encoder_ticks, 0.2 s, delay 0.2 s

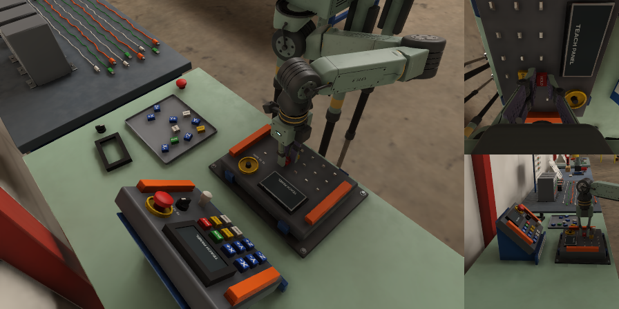R joints -101 101 74 120 72 98 70, 532 250 83, 0 0 -100, 100 -3 0, 19. Torso joints 573. Base. Camera 962 545 716, -41 -49 -77, -74 67 -3
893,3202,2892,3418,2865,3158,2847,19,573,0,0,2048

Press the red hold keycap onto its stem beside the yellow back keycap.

892,3199,2895,3420,2869,3156,2846,0,573,0,0,2048
